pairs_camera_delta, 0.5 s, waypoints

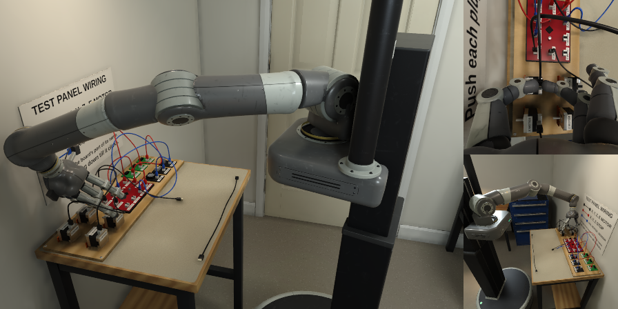R -424 139 1095, 23 58 78, 95 4 -31, 5, tips 0 -16 159, 30 95 177, 0 12 161, -30 94 177. Base. Camera 694, -1 -89 -45

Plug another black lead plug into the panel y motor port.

position x=-2 y=+4 z=-10 rotation rx=-10.2 ry=-3.1 rz=+5.6 grip=-5 thumb thumb_x=+0 thumb_y=+13 thumb_z=-8 index index_x=+0 index_y=+0 index_z=+0 middle middle_x=+0 middle_y=-18 middle_z=-11 ring ring_x=+0 ring_y=+0 ring_z=+0 | base forward=+0 left=+0 turn_left=+0.0
